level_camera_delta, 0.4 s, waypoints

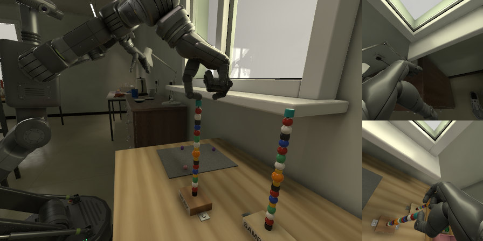R 60 48 361, 5 100 -3, 99 -4 11, 12, tips 18 28 106, 17 66 108, 7 44 74, -9 40 65, -22 39 59. L -248 -47 1021, 0 100 0, -74 0 -67, 96, tips 15 12 123, 21 -106 124, 4 -106 125, -13 -107 122, -28 -104 102. Camera 315, 0 25 97, 100 -2 0

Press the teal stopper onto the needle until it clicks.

R499507501500500500501t500500500i500500500m500500500r500500500l500500500 L499500500500500500500
